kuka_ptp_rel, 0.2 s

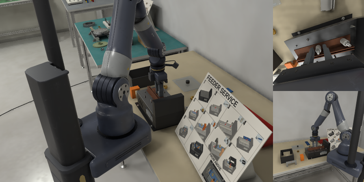R joints -15 33 112 0 35 38, 392 91 944, 0 0 -100, -39 -92 0, 31. Torso joints 582. Base. Camera -449 -792 1629, 54 69 -48, 75 -66 -10

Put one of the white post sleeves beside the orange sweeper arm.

PTP_REL {A1 -0.01, A2 0.16, A3 -0.05, A4 -0.06, A5 -0.06, A6 0.06}
GRIP(1.3)
